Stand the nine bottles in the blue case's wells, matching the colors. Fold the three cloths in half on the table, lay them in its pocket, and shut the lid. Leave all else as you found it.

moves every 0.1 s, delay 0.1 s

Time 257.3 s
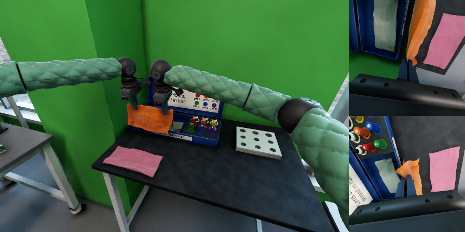C530 R490596430505598517469518407003e594559357 L451596443505598517468518407002e362533344

R516498541504500499500 L514498541504500499500e535508525
R517497542504500499500 L515497541504500499500e538510526
R516499542504500499500 L515499541504500499500e540512526
R516502542504500498500 L515502541505500499500e541512525
R517505542505500498500 L515506541505500499500e542516524
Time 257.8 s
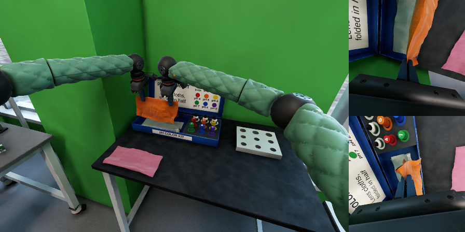C530 R497596453507597522469523408003e587557358 L459596466508597522469524408002e378535354

R517510540505500499500 L515509540504500499500e545519524
R516514539504500499500 L515514538504500499500e547522524
R516517538504500499500 L515516537505499499500e547522521
R514517534504500499500 L513517533504499500500
R513515529504500499500 L511514528504500500500
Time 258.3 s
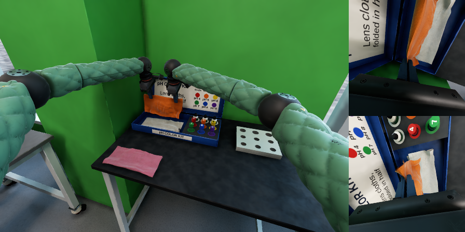C530 R504603475509595528470530409003e578559359 L466603488510595529470530410002e397542363

R511512523504500499500 L509511522504500499500
R509508516 L507508516
R506504509502500499500 L504504509
R504501503 L503501502
L501498499
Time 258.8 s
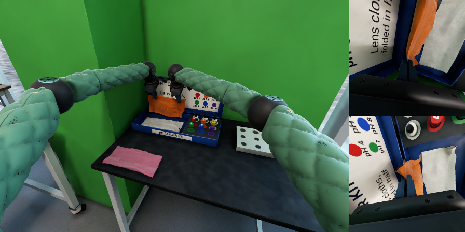C530 R508609485511594533470534411003e572560360 L469609498511594532470534411002e405547365

hold
hold
hold
hold
hold
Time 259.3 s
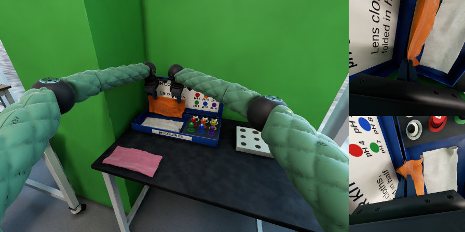C530 R508609485511594533470534411003e572560360 L469609498511594532470534411002e406548366

hold
hold
R499496492498500501500 L498496492499500501500
R497495485496500501500 L496495485497500502500
R494494478495500501500 L493493479496500502500e501502501
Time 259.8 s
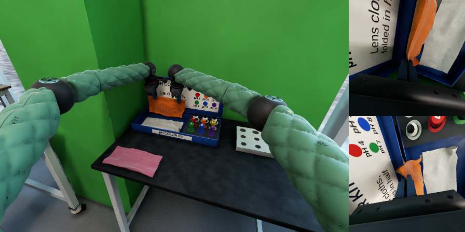C530 R507609483510595531470532410003e574560360 L469609496510595531470533410002e403547365

R492493472494501502500 L492493474494500502500e498500499
R492494471494501502500 L491494471493500502500e497499499
R492496471493500502500 L491495471493500503500
R491498471492500503500 L491497471492500503500
R491499470491500503500 L491499470491500503500
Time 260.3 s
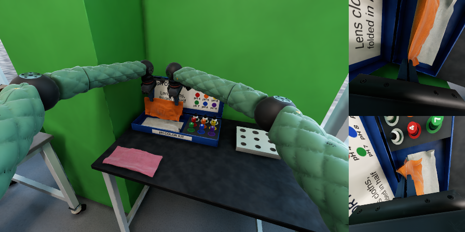C530 R503607470507598520469522407003e580561359 L464606483506598521469522408002e393542362

R492501470490500503500 L490501470490500503500
R492501471490500503500 L491501471490500503500e502505501
R492501474491500503500 L493501473492500503500e503503502
R494501477493500502500 L493500477493500503500e504504502
R496501482495500501500 L495500482495500503500
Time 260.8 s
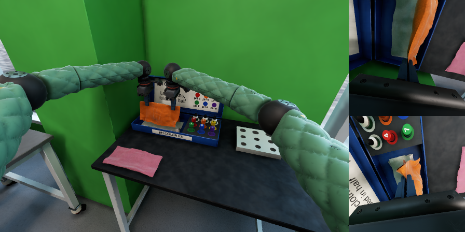C530 R498608456501600504468505405003e583564358 L459608468502600505468505405002e387541359

R497500488496500501500 L497500488496500502500
R499499493 L499499493
L500499497
hold
hold
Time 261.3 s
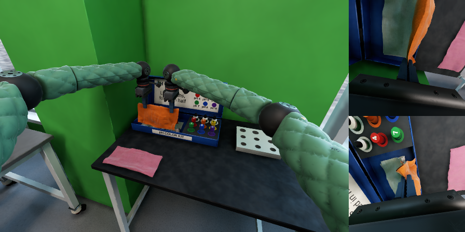C530 R496608451500600500468500405003e583565358 L458608464500600500468500405002e386541358

hold
hold
hold
hold
hold
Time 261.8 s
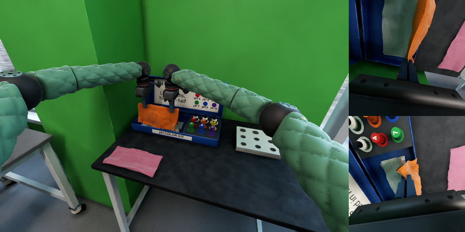C530 R496608452500600500468500405003e583565358 L458608464500600500468500405002e386541359

hold
hold
hold
hold
hold
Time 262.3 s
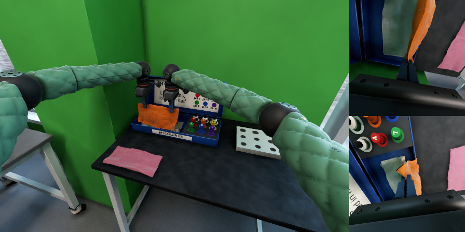C530 R496608452500600500468500405003e583565358 L458608464500600500468500405002e386541359

hold
hold
hold
R501503499 L501503499
R501509499 L501509499
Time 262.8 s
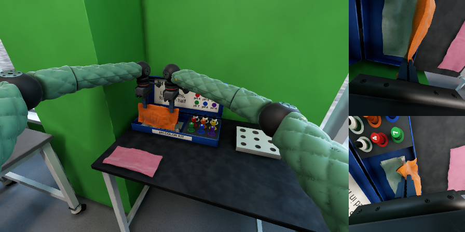C530 R496609452500600500468500405003e583565359 L458609464500600500468500405002e386541359

R501515500 L501515500
R502518502 L501517502
R504517506 L503516506
R505514511 L505513511e527515512
R506511514 L506510514e531514513
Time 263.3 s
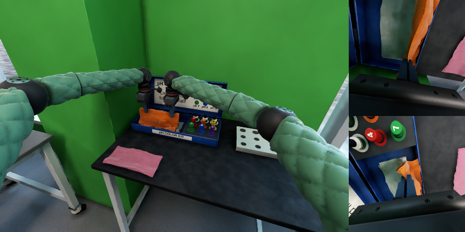C530 R497618455500600500468500405003e581569358 L459618468500600500468500405002e390546361

R507510515 L506510516e533515512
R507509515501500500500 L506510515501500500500
R507511515502500500500 L506511515
R506512514 L505512514502500500500
R506514514502500499500 L505513514503500500500
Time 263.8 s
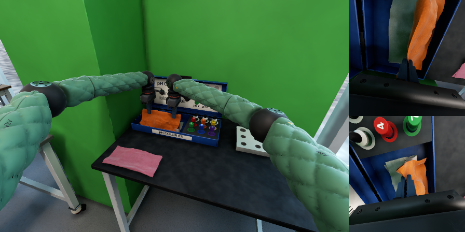C530 R500625464500600501468501405003e575571359 L462625476500600501468501405002e400551364

R506514513502500499500 L505514513
R506513512502500499500 L505514513502500500500
R507513513503500499500 L506513513503500499500
R507513513 L506512513
R506513513502500499500 L506512514502500500500
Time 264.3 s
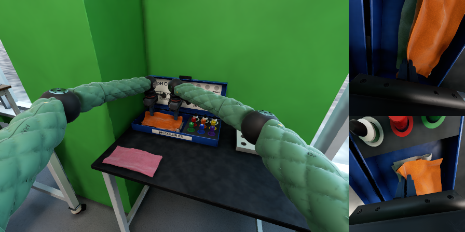C530 R503634472501600505468505405003e568573359 L465633485502600505468505405002e410558367

R506511513502500499500 L505511514503500500500
R506509512 L505510512
R505507509502500499500 L504506510502500500500
R505504506 L504504506
R504502503502500500500 L502502503
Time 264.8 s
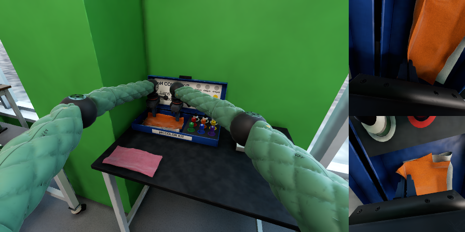C530 R505639479503600507468508405003e560574359 L467639492502600508468508406002e420563369

L502500501501500500500
R502498498
hold
hold
hold
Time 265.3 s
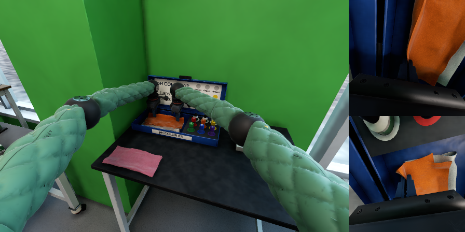C530 R506640480503600508468509406003e559574359 L467640493503600508468509406002e421564369

hold
R501498497500500500521 L500497497500500500522
hold
R501498497
hold
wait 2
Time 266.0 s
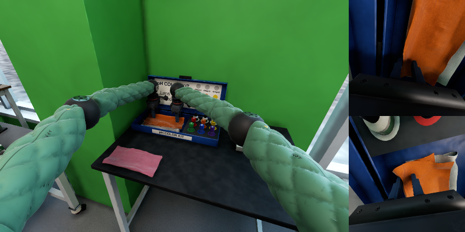C530 R506640480503600508468509406024e559574359 L467640493503600508468509406024e421564369

hold
hold
R502487500502500499508 L502487501502500500508e527504503
R503475502503500499500 L503475503504500499500e521496504
R502462498504500499500 L502462499504500499500
R500458490503500499500 L498457490503500499500
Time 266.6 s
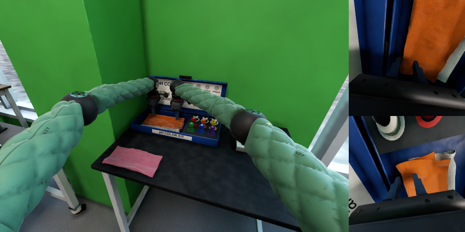C530 R506632480504599512468513406032e563570359 L468631493504599512468513406032e418558368

R496460479502500500500 L495460479502500499500
R491470468 L490469469e468487492
R488484460 L488484460e464491491
R486494456498500501500e517512497 L486494456498500501500e464495488
R486500455 L486499454e467501489
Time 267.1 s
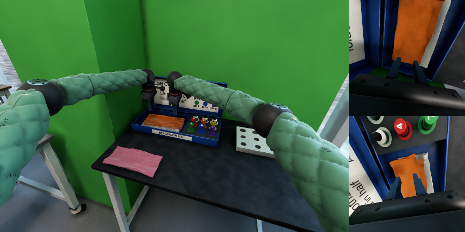C530 R501619464504599513469514406032e581567359 L462619477504599514468514406032e392547362

R486500455498500501500 L487500455497500500500e469501487
R486499454497500501500 L486499455497500500500e471500487
R486500453497500501500 L485499453497500501500e472500486
R485499453497500501500 L485499452
R486500453 L486499453497500501500
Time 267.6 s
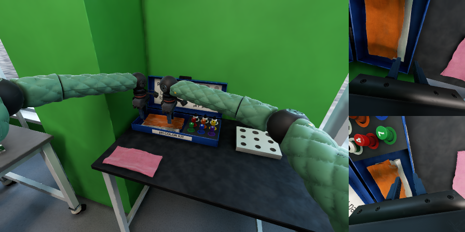C530 R493619440503599510468511406032e592571356 L454619453503599510468511406032e370543351

R486499454497500501500 L486499455e476501485
R486500454 L486500455497500500500
R485500454497500501500 L486500454497500501500
R485501454497500501500 L485500454497500501500
R484502455497500501500 L484501455497500501500e478502482
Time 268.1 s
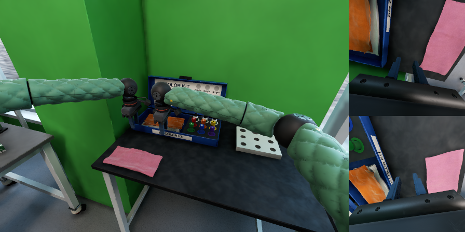C530 R485619415502600506468507405032e597574355 L446619429502600506468507405032e353542339

R483503456 L483503456e478502481
R482504457498500500500 L483504457498500500500e478505480
R481506457497500501500 L481506457497500500500e479507480
R480507457 L480507457497500501500
R480507458498500501500 L480507458498500501500
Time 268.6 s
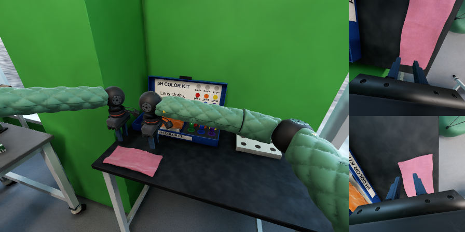C530 R474622392500600503468503405032e595579355 L435622406501600503468503405032e339543325

R481513461498500500500 L481512460498500501500
R484519464498500500500 L483519464498500501500e485509482
R489525475498500501500 L489525476
R495527488 L495527488
R499524495 L500524495
